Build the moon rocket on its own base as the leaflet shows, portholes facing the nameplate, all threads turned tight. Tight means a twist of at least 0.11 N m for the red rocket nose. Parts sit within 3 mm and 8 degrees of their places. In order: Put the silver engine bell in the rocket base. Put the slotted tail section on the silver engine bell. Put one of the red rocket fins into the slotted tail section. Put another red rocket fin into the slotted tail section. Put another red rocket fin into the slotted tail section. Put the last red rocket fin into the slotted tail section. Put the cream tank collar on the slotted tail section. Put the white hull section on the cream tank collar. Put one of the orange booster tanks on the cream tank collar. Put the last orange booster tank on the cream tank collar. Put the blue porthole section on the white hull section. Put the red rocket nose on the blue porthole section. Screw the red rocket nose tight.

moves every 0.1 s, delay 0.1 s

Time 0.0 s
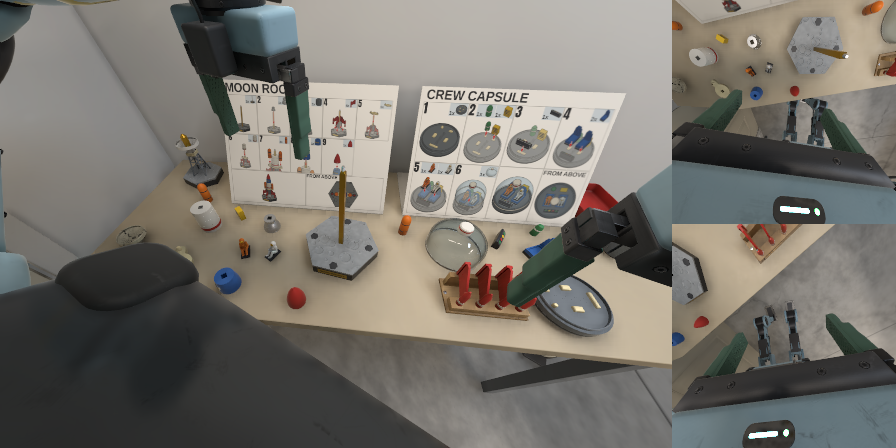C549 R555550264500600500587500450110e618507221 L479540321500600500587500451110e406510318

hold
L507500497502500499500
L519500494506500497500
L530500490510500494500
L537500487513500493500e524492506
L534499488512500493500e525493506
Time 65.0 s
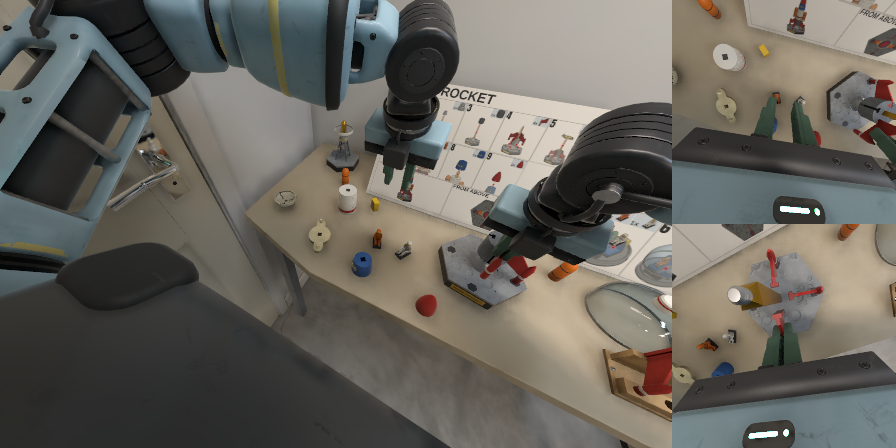C549 R574583304516597520578500437003e616524236 L532569336513597523587500451022e448512327

R500504500
hold
hold
hold
R500504500
R500512500
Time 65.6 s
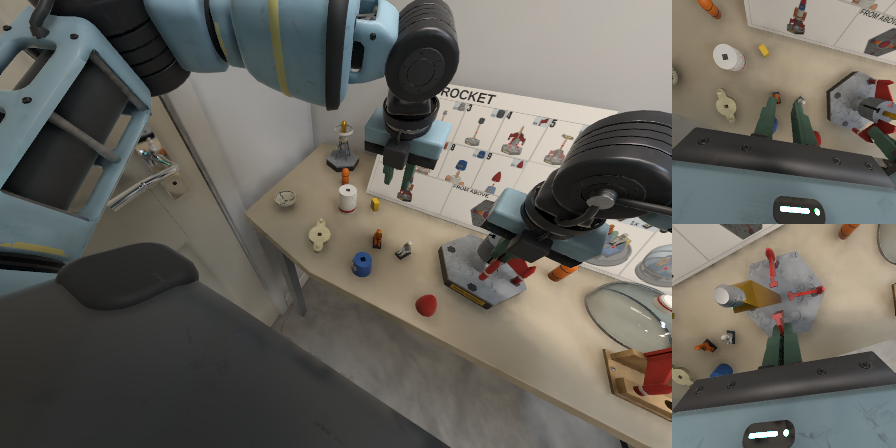C549 R574585304516597520578500437003e616525236 L532569336513597523587500451022e448512327

R500518500
R500517500
R499514500
R499511500
R500506500
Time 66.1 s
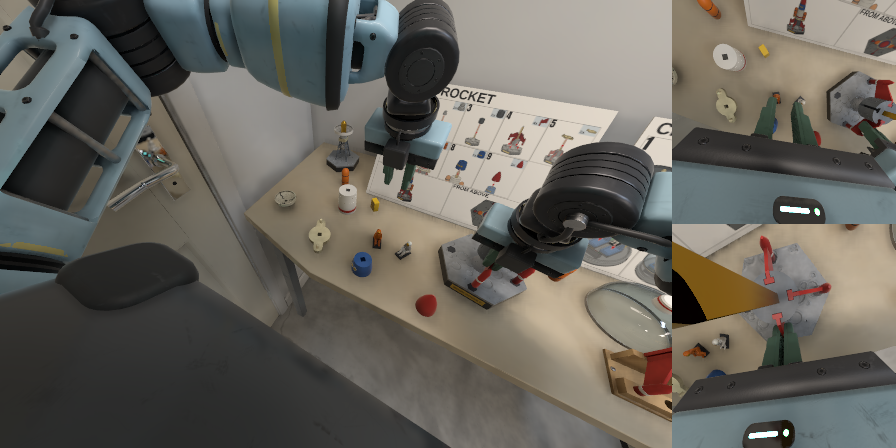C549 R574592304516597520578500437003e616529237 L532569336513597523587500451022e448512327

hold
hold
R500502500500500501515
hold
hold
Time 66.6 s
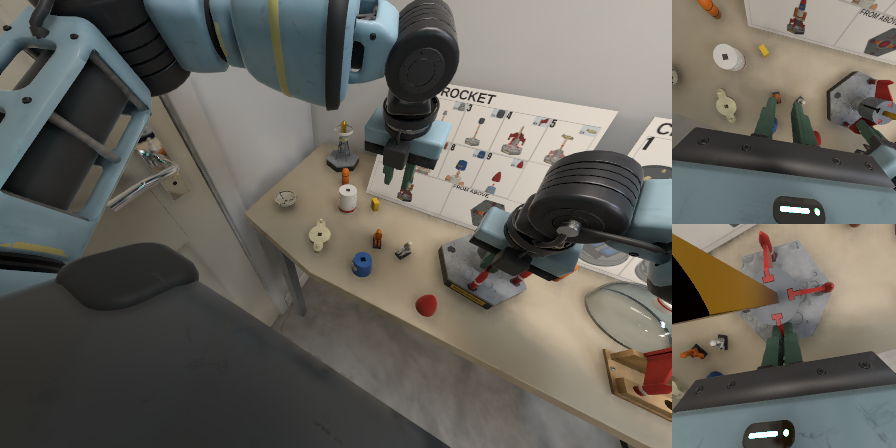C549 R574594304516597520578500437011e617530237 L532569336513597523587500451022e448512327

R500499500
R500492499 L498495495
R500479499 L494486486
R502466497 L489478478
R507454495500499500500 L486472471
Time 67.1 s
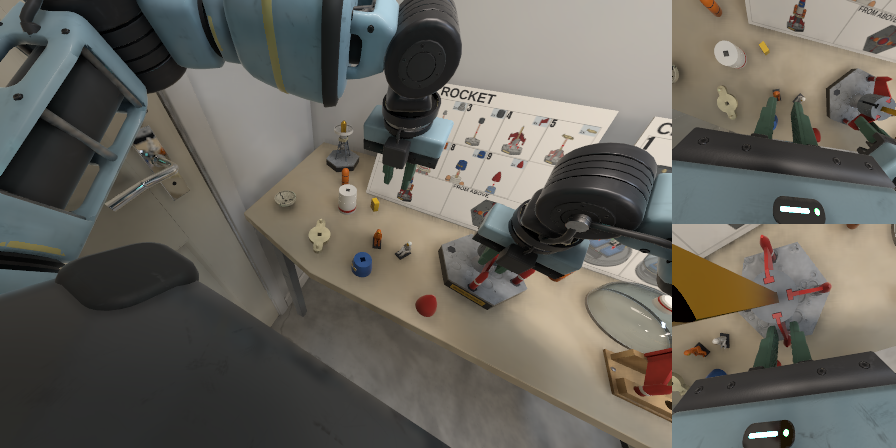C549 R574592304515597520578501437018e617528236 L531567334513597522587500451022e446511327

R517451492500497500500 L487473472e490482492
R528455490500496500500 L490479478e493485493
R537462489500495500500 L494487487e496491495
R543469489499494500500 L498495495
R544474489499494499500e511495472
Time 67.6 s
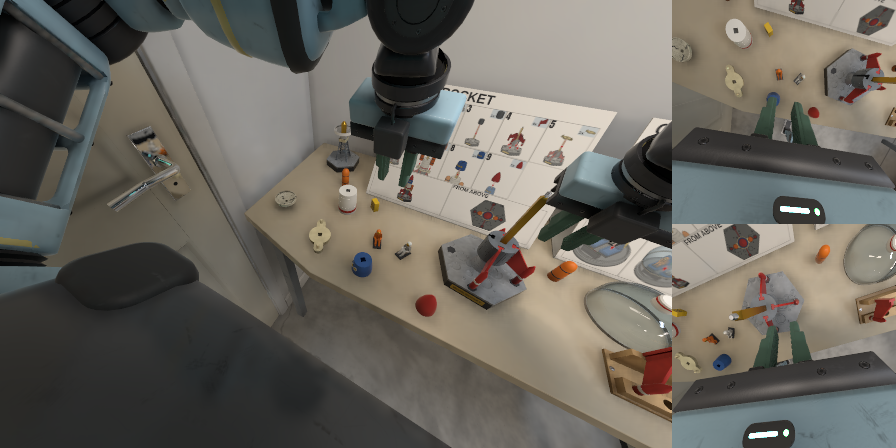C549 R583568300514597521581501441018e621520225 L525555321513596523587500451022e442503324

R542478490500495499500e509495474
R534483492500496500500
R525488494500497500500
R515492496500498500500
hold
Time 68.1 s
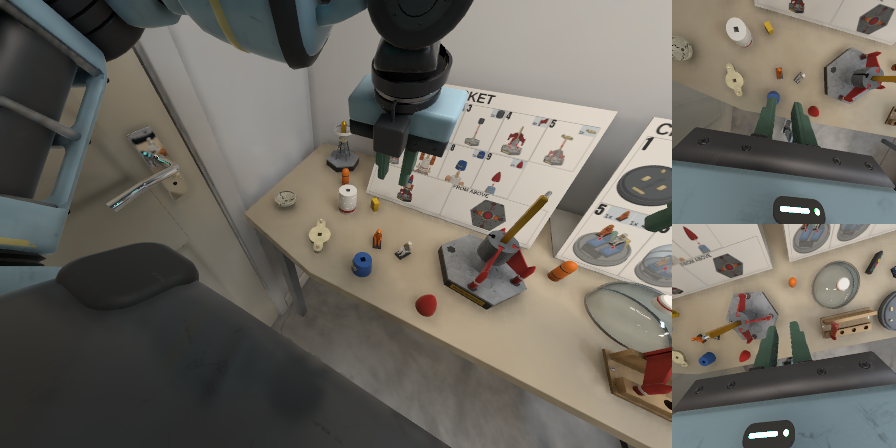C549 R605556295512597522586501449018e626518212 L525554321513597523587500451022e442503323

hold
R500501501500500499500
hold
R500500500
B500499500
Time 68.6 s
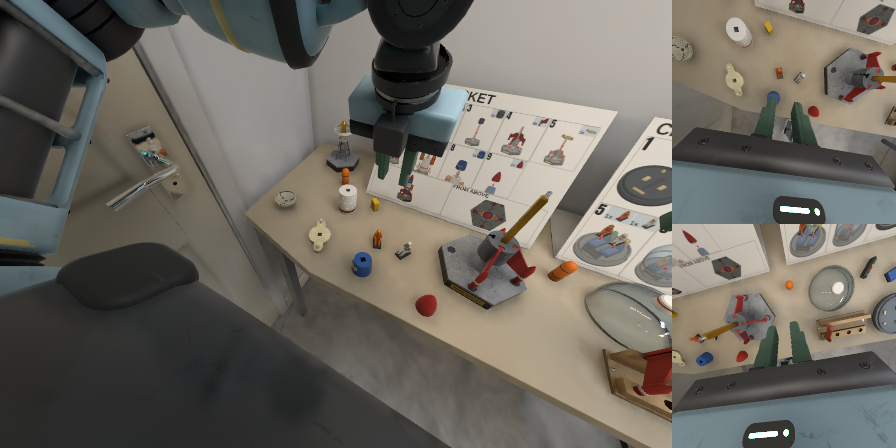C549 R607554294513597522587500450018e626518211 L525554321513597523587500451022e442503323

B501496500
B502491500
B502486500
B503481500
B503477499
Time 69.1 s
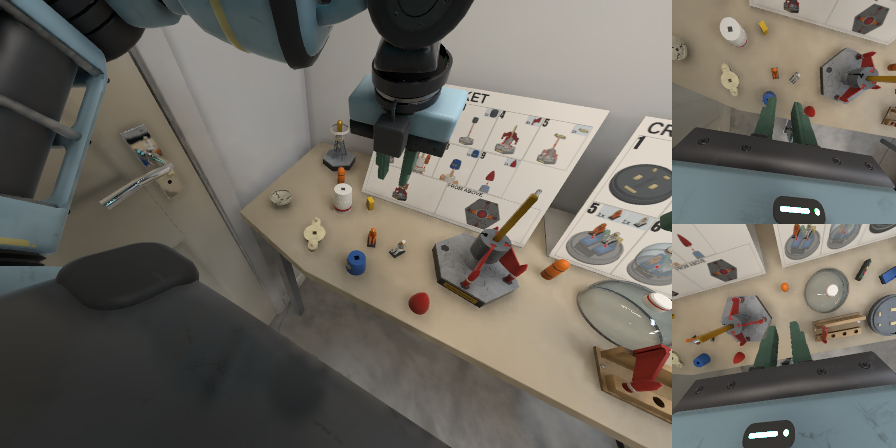C549 R607554294513597522587500450018e625518212 L525554321513597523587500451022e441503323

B504474499
B505471499
B505469500
B505467500
B506465499
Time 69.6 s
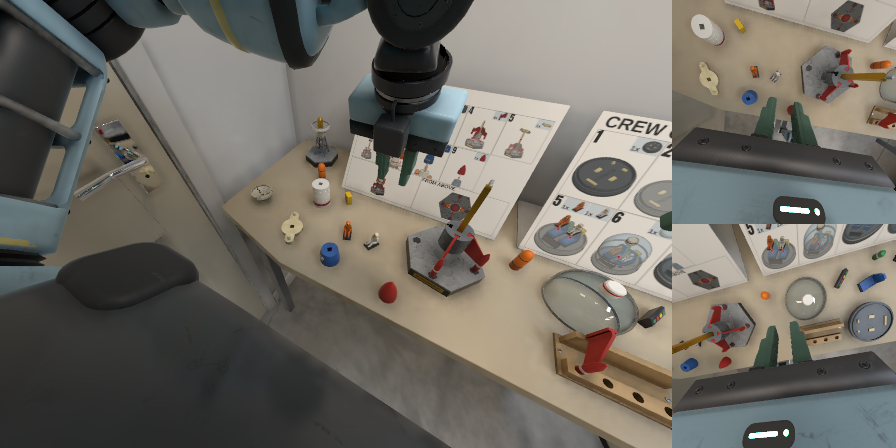C549 R607554294513597522587500450018e626518211 L525554321513597523587500451022e442503323

B506463499
B506463499
B506464500
B506465500
B505466499
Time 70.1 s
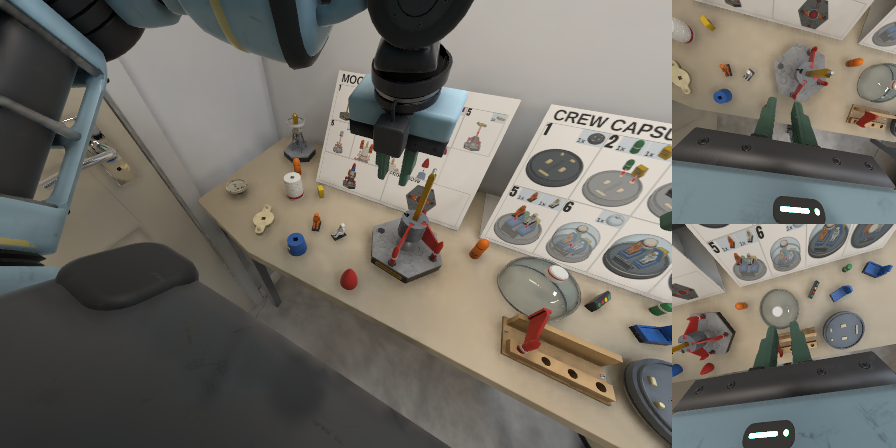C549 R607554294512597523587500450018e626518211 L525554321513597523587500451022e442503323

B505468499
B505471499
B504474500
B503478500
B503482500
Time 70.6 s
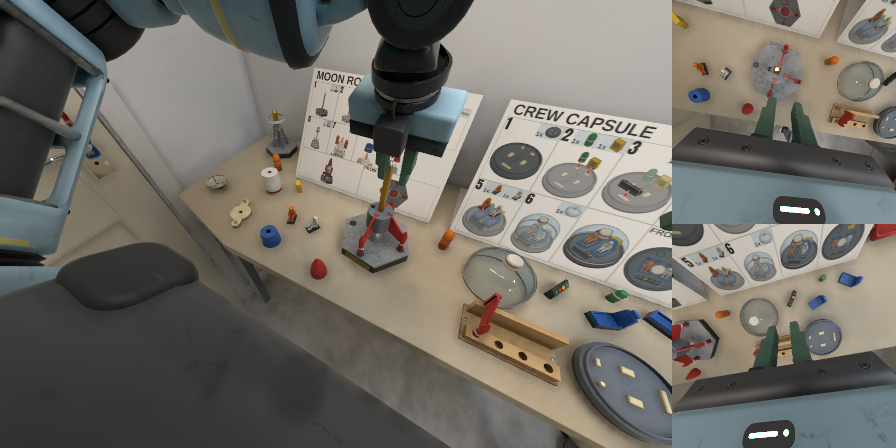C549 R607554294512597523587500450018e626518211 L525554321513597523587500451022e441503323

B503486499
B502491500
B500495500
hold
hold
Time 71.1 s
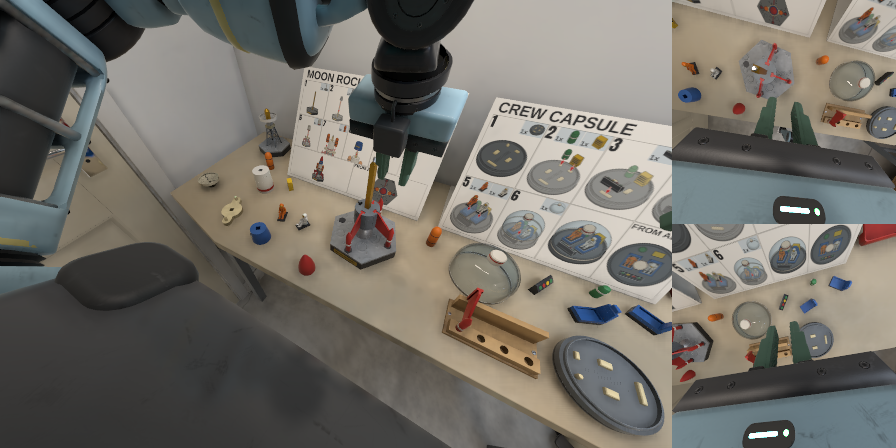C549 R607554294512597522587500450018e626518211 L525554321513597523587500451022e442503323

hold
hold
hold
hold
L501501498
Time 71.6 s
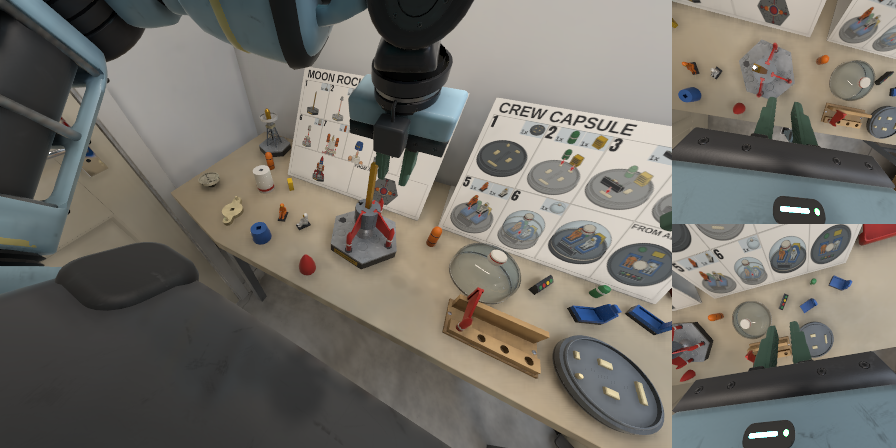C549 R607554294513597522587500450018e626518211 L525554321513597523587500451022e442503323

L507507492
L516513484
L525520474
L531525467e539501495
L533528464e544502492
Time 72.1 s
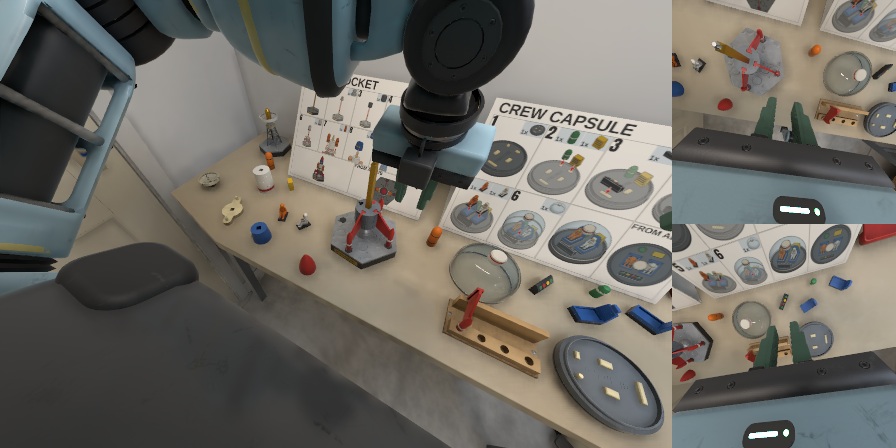C549 R607554294513597522587500450018e626518211 L533561312513597523587500451022e450504323

L534529464e546505490
L534529464e546508488
L534529463e546510485
L532527466e543511483
L528525469e538512483
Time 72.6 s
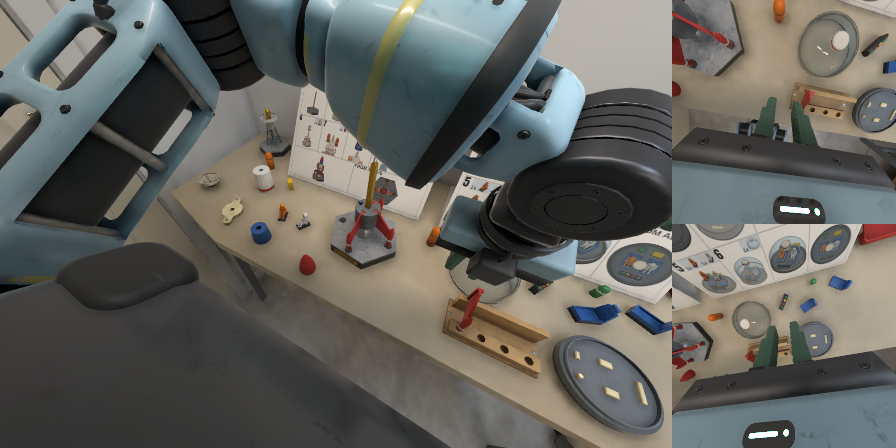C549 R607554294513597522587500450018e626518211 L552577292512597523587501451022e476507316

L520522479e527511487
L512518489
L505510496
hold
hold
